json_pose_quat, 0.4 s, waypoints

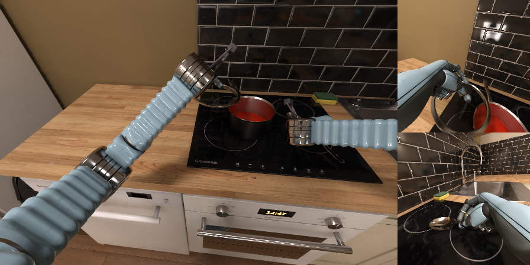R 675 -345 38, 67 15 -72, 27 -96 5, 0, tips 15 79 126, 26 96 127, 6 94 127, -10 64 58, -22 63 51. L 686 11 192, 40 -64 -66, -85 -53 0, 34, tips 16 -61 127, 25 -113 128, 7 -111 127, -10 -65 58, -22 -62 51. Camera 129 8 446, 75 8 -66, 11 -99 0
{"right": {"position": [0.675, -0.345, 0.038], "rotation": [0.027, -0.918, -0.136, -0.372], "gripper": 0.000, "thumb": [0.015, 0.079, 0.126], "index": [0.026, 0.096, 0.127], "middle": [0.006, 0.094, 0.127], "ring": [-0.010, 0.064, 0.058], "little": [-0.022, 0.063, 0.051]}, "left": {"position": [0.686, 0.011, 0.192], "rotation": [0.199, 0.796, -0.443, 0.362], "gripper": 0.034, "thumb": [0.016, -0.061, 0.127], "index": [0.025, -0.113, 0.128], "middle": [0.007, -0.111, 0.127], "ring": [-0.010, -0.065, 0.058], "little": [-0.022, -0.062, 0.051]}}

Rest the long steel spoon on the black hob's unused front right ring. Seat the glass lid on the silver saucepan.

{"right": {"position": [0.675, -0.344, 0.038], "rotation": [0.027, -0.918, -0.136, -0.371], "thumb": [0.017, 0.084, 0.124], "index": [0.024, 0.091, 0.125], "middle": [0.006, 0.092, 0.126], "ring": [-0.010, 0.065, 0.058], "little": [-0.021, 0.063, 0.051]}, "left": {"position": [0.690, -0.074, 0.197], "rotation": [0.222, 0.770, -0.485, 0.351], "gripper": 0.019, "thumb": [0.017, -0.067, 0.127], "index": [0.025, -0.108, 0.127], "middle": [0.007, -0.106, 0.126], "little": [-0.021, -0.062, 0.051]}}
